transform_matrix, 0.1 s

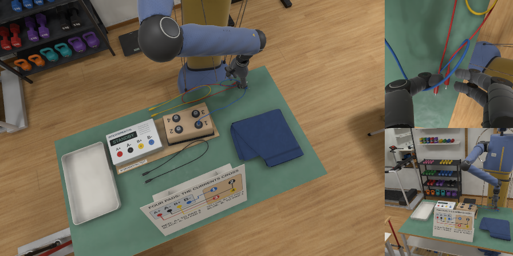R 459 96 29, -1 -1 -100, -90 -43 2, 20, tips 0 -22 158, 15 21 160, -15 21 160. Base. Camera 1032 -166 1047, -30 0 -95, 9 100 -3
matrix: 0.434 -0.901 -0.014 0.459 -0.901 -0.434 -0.008 0.096 0.001 0.016 -1.000 0.029; gripper: 0.020; thumb: 0.000 -0.022 0.158; index: 0.015 0.021 0.160; middle: -0.015 0.021 0.160
base: 0.000 0.000 0.000

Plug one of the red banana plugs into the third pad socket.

matrix: 0.370 -0.929 -0.007 0.461 -0.929 -0.370 -0.004 0.095 0.001 0.008 -1.000 0.011; gripper: 0.021; thumb: 0.000 -0.022 0.159
